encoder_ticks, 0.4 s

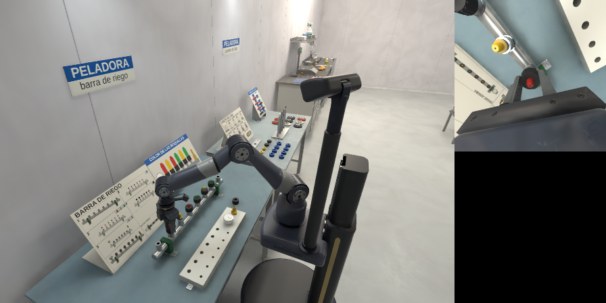R joints -39 52 56 0 71 149, 515 364 110, 0 1 -100, -94 35 0, 36. Torso joints 505. Base. Camera -69 986 925, 38 -80 -47, -90 -43 -1
1610,2643,2683,2050,2861,3743,36,505,0,0,2048

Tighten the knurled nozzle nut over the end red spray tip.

1609,2644,2681,2048,2863,3965,51,505,0,0,2048
